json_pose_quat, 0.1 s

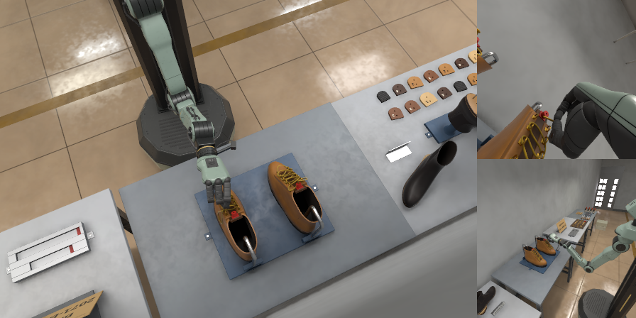R 796 105 196, 85 -10 -53, 53 13 84, 0, tips 22 48 129, 25 65 131, 8 54 78, -13 51 69. Camera 1082 100 1236, -38 8 -92, 23 97 -2
{"arm": {"position": [0.796, 0.105, 0.196], "rotation": [0.392, 0.594, 0.640, 0.289], "gripper": 0.000, "thumb": [0.022, 0.048, 0.129], "index": [0.025, 0.065, 0.131], "middle": [0.008, 0.054, 0.078], "ring": [-0.013, 0.051, 0.069]}}

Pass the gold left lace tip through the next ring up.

{"arm": {"position": [0.800, 0.110, 0.191], "rotation": [0.391, 0.594, 0.641, 0.289], "thumb": [0.022, 0.051, 0.128], "index": [0.026, 0.061, 0.129], "middle": [0.008, 0.054, 0.079], "ring": [-0.013, 0.051, 0.070]}}
